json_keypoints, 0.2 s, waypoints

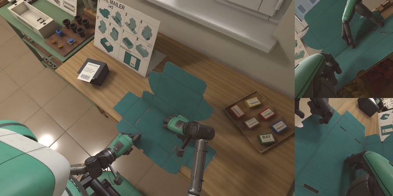R 520 -85 15, 4 1 -100, 2 100 1, 96, tips 15 -13 123, 21 106 124, 4 106 124, -13 107 122, -28 104 102. L 378 28 -4, 48 -2 -88, -88 3 -48, 29, tips 16 -17 107, 16 -77 108, 6 -44 75, -10 -40 66, -21 -39 60. Base. Camera 257 -258 870, 33 39 -86, 66 -75 -9
{"right": {"points": [515.1, -86.6, 135.2, 518.6, -143.3, 14.6, 521.0, -27.3, 16.0], "thumb": [15.2, -12.5, 122.9], "index": [20.8, 106.3, 123.9], "middle": [4.0, 105.9, 124.5], "ring": [-12.7, 106.6, 121.6], "little": [-27.9, 104.4, 101.9]}, "left": {"points": [321.1, 29.8, 101.5, 357.1, 28.3, -15.5, 399.9, 26.9, 7.8], "thumb": [15.9, -16.7, 107.0], "index": [16.0, -77.3, 107.6], "middle": [6.0, -43.6, 74.5], "ring": [-9.8, -40.5, 66.0], "little": [-21.0, -39.2, 60.0]}, "base": [0.0, 0.0, 0.000]}

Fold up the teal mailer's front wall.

{"right": {"points": [515.2, -85.9, 128.3, 517.9, -144.2, 8.5, 520.2, -28.2, 8.2], "thumb": [15.1, -12.3, 122.9], "index": [20.7, 106.2, 124.0], "middle": [3.8, 106.1, 125.3], "ring": [-12.8, 107.1, 121.1], "little": [-27.9, 104.9, 102.2]}, "left": {"points": [322.4, 30.1, 99.8, 358.3, 28.6, -17.2, 401.2, 27.3, 6.2], "thumb": [15.8, -16.4, 107.1], "index": [15.5, -77.3, 107.7], "middle": [6.0, -43.6, 74.6], "ring": [-9.9, -40.7, 66.4], "little": [-21.0, -39.3, 59.8]}}
